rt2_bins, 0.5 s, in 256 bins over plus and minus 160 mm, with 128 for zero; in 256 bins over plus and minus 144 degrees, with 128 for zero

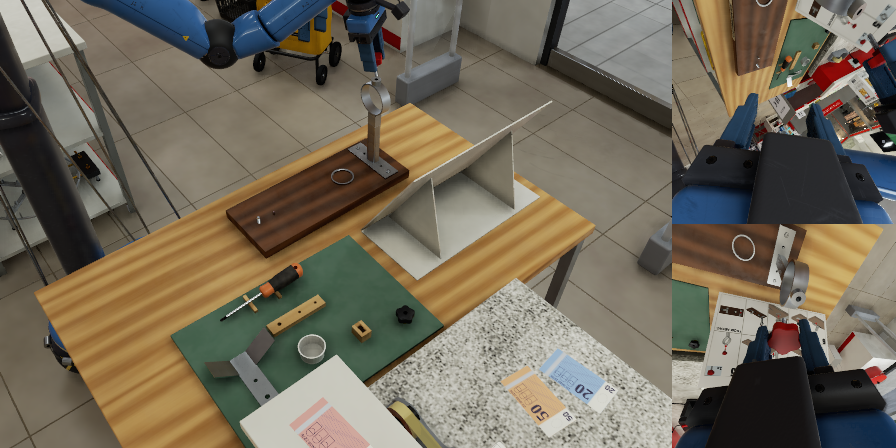R 671 -316 343, 19 -4 -98, 68 73 10, 37. L 585 -146 340, -26 -73 -63, 35 -68 65, 62. Base. Camera 195 -1421 1073, 23 66 -72, 94 -34 -1

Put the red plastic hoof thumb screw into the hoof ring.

0 144 148 116 130 137 130 182 128 128 128 128 128 128 87 128 128 128
